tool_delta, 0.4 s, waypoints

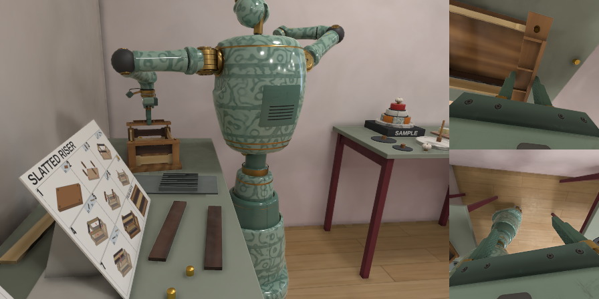R 313 113 1833, 1 100 0, 90 -1 43, 110. L -355 341 1461, 0 100 0, -29 0 96, 34. Base. Camera 485, 1 31 95, 100 -4 0

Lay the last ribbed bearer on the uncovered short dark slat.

R500500500 L500501503500500500466 B500500500
